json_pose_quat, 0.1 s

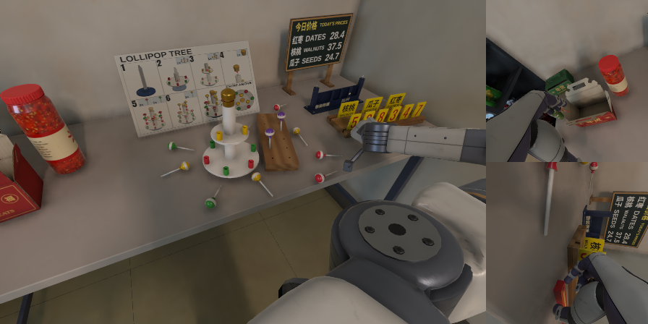R 195 -798 18, -35 -70 -62, 90 -44 0, 22, tips 15 21 124, 16 73 125, 6 44 74, -10 42 64, -21 39 59. L 623 80 393, 0 0 -100, -100 0 0, 96, tips 15 12 123, 21 -106 124, 4 -106 125, -13 -107 122, -28 -104 102. Base. Head -48 42. Camera 106 -63 479, 50 -56 -66, -75 -66 0
{"right": {"position": [0.195, -0.798, 0.018], "rotation": [0.230, 0.764, 0.476, -0.371], "gripper": 0.022, "thumb": [0.015, 0.021, 0.124], "index": [0.016, 0.073, 0.125], "middle": [0.006, 0.044, 0.074], "ring": [-0.010, 0.042, 0.064], "little": [-0.021, 0.039, 0.059]}, "left": {"position": [0.623, 0.080, 0.393], "rotation": [0.000, 0.707, -0.707, 0.000], "gripper": 0.096, "thumb": [0.015, 0.012, 0.123], "index": [0.021, -0.106, 0.124], "middle": [0.004, -0.106, 0.125], "ring": [-0.013, -0.107, 0.122], "little": [-0.028, -0.104, 0.102]}, "base": [0.000, 0.000, 0.000], "head": [-0.844, 0.727]}

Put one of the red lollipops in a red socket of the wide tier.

{"right": {"position": [0.195, -0.798, 0.030], "thumb": [0.015, 0.020, 0.124], "index": [0.015, 0.073, 0.125], "ring": [-0.010, 0.041, 0.065], "little": [-0.021, 0.039, 0.060]}, "head": [-0.841, 0.727]}
